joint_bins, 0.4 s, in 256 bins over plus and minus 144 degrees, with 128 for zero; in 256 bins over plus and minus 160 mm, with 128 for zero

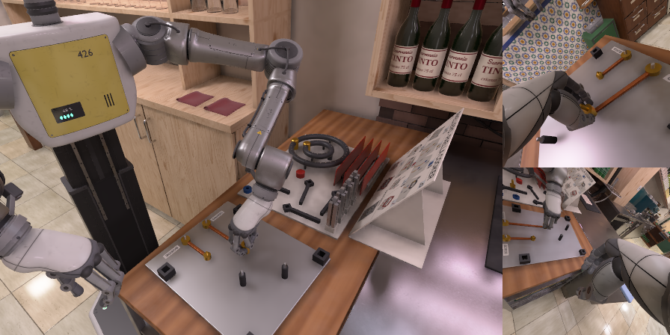R joints 47 65 -49 130 64 -61 22, 564 -177 221, 0 -1 -100, 64 77 0, 38, tips 14 24 134, 25 78 135, 6 78 135, -11 78 131. L joints 59 60 -84 111 88 -34 -30, 548 168 41, 1 2 -100, -9 100 2, 16, tips 16 -35 134, 26 -68 136, 7 -67 135, -11 -45 61. Torso joints 859. Base. Camera 990 -165 676, -63 52 -58, 66 75 -5

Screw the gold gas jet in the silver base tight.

128 128 128 128 128 128 128 94 128 128 128 128 128 128 128 128 128 128 128 128 130 119 133 114 145 100 85 2 128 129 129 128 129 127 128 128 128 128 126 127 128 128 128 128
